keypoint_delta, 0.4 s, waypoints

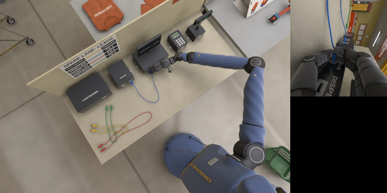R 60 1281 437, -87 27 -41, -21 -96 -18, 2, tips 0 -27 180, 15 -5 164, -15 0 169. Base. Camera 1339, 1 99 17, 100 -1 0

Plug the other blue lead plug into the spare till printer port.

R499501499498496501500505502t500516496i500496498m500493496 B500500500
